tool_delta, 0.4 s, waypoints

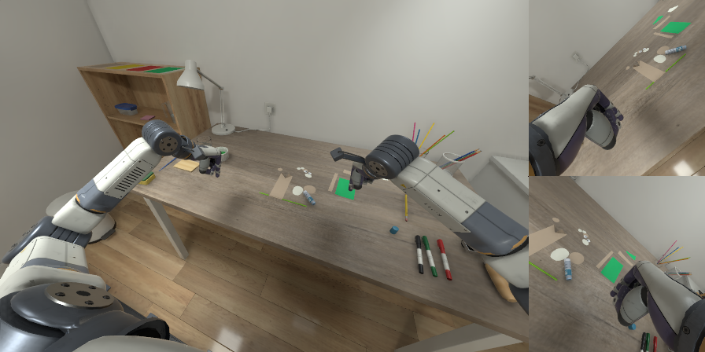R 285 392 421, 1 100 4, 33 -4 94, 0, tips 21 44 81, 18 48 125, 6 44 74, -10 40 67, -22 39 60. L -170 386 488, 7 100 5, -55 8 -83, 0, tips 21 -45 81, 17 -48 125, 6 -43 74, -10 -41 66, -22 -38 59. Base. Camera 551, 0 63 78, 100 0 0

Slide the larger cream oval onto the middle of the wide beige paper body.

R608550545491501486500t501501500i500500500m500500500r500500500l500500500 L567381557519509545500t500500500i500500500m500500501r500500500l500500501 B500500500
